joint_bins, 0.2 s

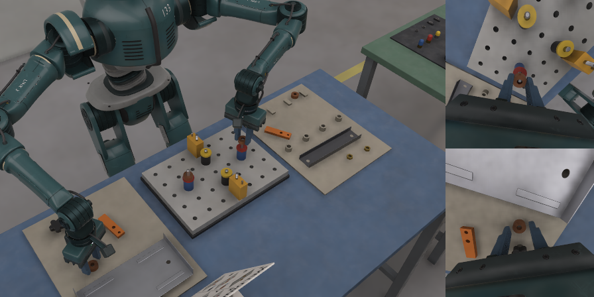R joints 76 63 -91 78 -94 75 -15, 488 -442 880, 0 0 -100, 50 -86 0, 38. L joints 93 32 -99 102 91 -82 0, 442 100 966, -1 -1 -100, -94 -34 1, 25. Torso joints 430. Base. Camera 1176 -602 1971, -53 45 -72, 63 78 3

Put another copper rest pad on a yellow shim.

125 127 127 127 127 125 128 0 122 127 125 127 122 132 128 0 128 128 128 128
